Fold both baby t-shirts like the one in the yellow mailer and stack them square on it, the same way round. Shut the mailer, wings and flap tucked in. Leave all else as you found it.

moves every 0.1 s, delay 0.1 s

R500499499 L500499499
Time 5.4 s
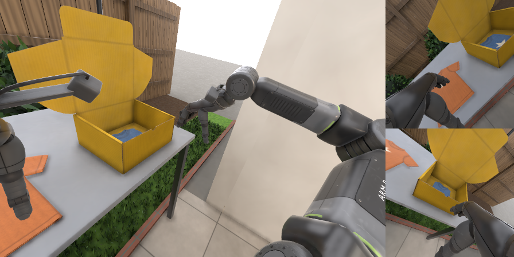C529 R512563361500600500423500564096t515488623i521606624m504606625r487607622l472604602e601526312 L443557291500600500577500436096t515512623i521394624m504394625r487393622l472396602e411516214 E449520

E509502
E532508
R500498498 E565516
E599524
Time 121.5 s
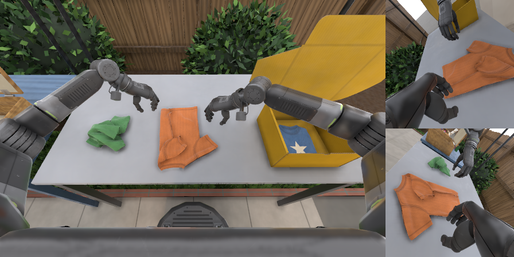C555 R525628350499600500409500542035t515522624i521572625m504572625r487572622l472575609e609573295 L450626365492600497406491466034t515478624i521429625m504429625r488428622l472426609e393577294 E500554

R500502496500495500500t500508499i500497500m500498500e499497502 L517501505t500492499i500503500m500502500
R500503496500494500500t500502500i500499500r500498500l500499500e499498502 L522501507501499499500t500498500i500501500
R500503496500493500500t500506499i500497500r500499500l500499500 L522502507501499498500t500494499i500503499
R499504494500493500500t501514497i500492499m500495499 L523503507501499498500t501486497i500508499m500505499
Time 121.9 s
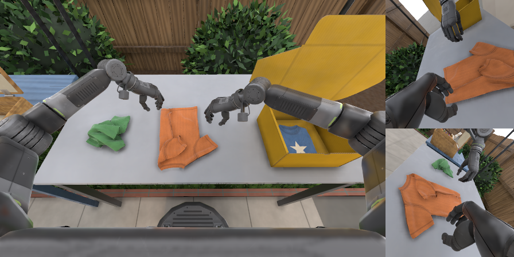C555 R525629350500600500407500537029t515526624i521570625m504571625r487570622l472572609e609572295 L456626367493600497407492465028t515473624i521431625m504430625r488431622l472429609e396577296 E500554

R499504494501492500500t500501500i500499500m500499500 L524503508502499498500t500499500i500501500m500501500
R499505494500492500500t499495501 L525505508502499498500t501494499i500503500m500503499
R500506494500491500500 L527506509501498497500t499509502i500496501m500498500
R500506494500490500500t500495501 L528507509501498497500
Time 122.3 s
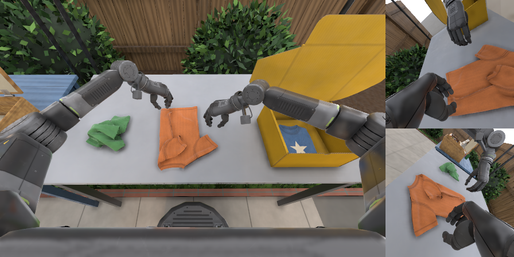C555 R524631347500600500403500526023t515530623i521567625m504568625r487569622l472572609e608573295 L466628371496600499407496464019t515468623i521434625m504433625r488431622l472429609e403579300 E500554

R499507493500490500500 L529508510502498497500
R499508492500490500500 L530509510
R499509492500490500500 L530509510501498498500
R499509493500490500500 L529509509502498497500
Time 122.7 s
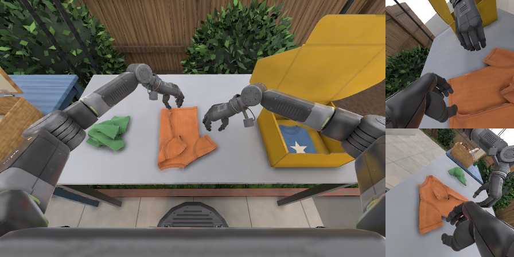C555 R524635345500600500401500511029t515525624i521569625m504569625r487569622l472572609e607575295 L478632375500600500408500461027t515474624i521432625m504431625r488431622l472429609e412582304 E500554

R499509493500490500500 L528510509
R499509493500491500500 L526511509
R499509494500491501500 L525511509
R499509494500492501500 L523511508
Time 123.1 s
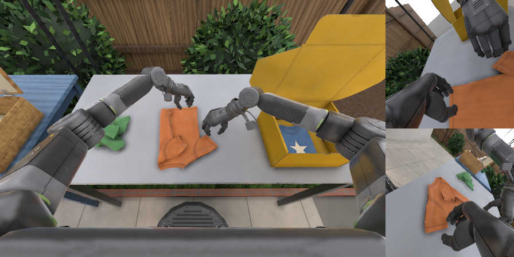C555 R524640342499600500400499495029t515525624i521569625m504569625r487569622l472572609e605578295 L492638380503600501409503460028t515474624i521432625m504431625r488431622l472429609e423584307 E500554

R499509494500492501500 L522511507
R499509494500493501500 L520511506
R499509495500493501500 L518512506
R499509495500493501500 L516511506
